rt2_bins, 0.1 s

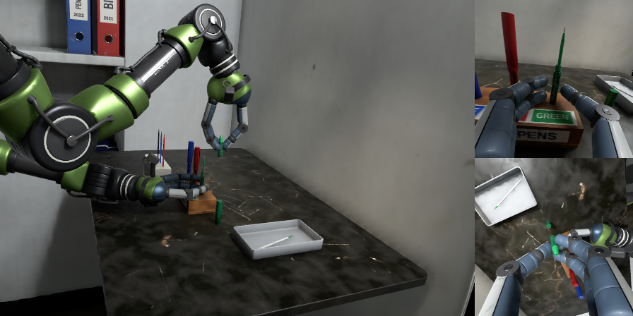R 582 47 956, -5 1 -100, -98 20 5, 0, tips 0 -9 146, 12 10 147, -12 5 145. L 564 143 818, 100 8 0, 8 -100 0, 18, tips 0 18 146, 12 -17 147, -12 -17 146. Base. Camera 347 -709 1161, 33 90 -29, 95 -31 9

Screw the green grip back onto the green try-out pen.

0 127 144 127 128 129 128 255 128 128 128 128 128 128 128 128 128 128 128 128 128 128 128 219 128 128 128 128 128 128 128 128 128 128 128 128
